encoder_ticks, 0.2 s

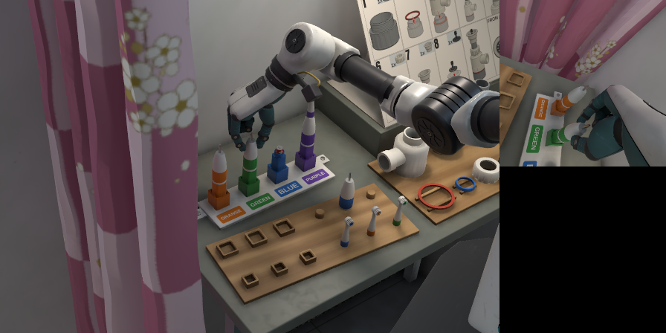R joints 46 26 35 -127 72 106, 604 -317 928, -1 -1 -100, 70 72 -1, 9, tips 14 29 125, 17 60 125, 7 45 69, -10 41 63, -21 40 56. Torso joints 444. Base. Camera -25 711 1930, 39 -64 -66, -84 -55 4
2572,2343,2445,598,2864,3248,9,14,29,125,17,60,125,7,45,69,-10,41,63,-21,40,56,444,0,0,2048

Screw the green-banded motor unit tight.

2570,2343,2449,597,2864,3251,9,17,28,125,16,63,125,7,45,68,-10,41,63,-21,40,56,444,0,0,2048
